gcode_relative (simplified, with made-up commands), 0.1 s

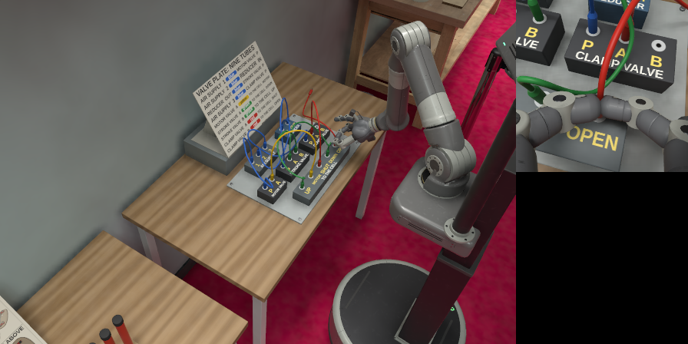R 527 -183 933, 74 19 -65, 25 -97 0, 0, tips 0 -12 159, 30 94 176, 0 7 162, -30 95 176. Base. Camera -70 1207 2344, 39 -55 -74, -81 -59 0

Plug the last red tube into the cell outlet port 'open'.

G91 G1 X0.8 Y0.6 Z-2.0 A0.0 B0.0 C0.0 S0.4
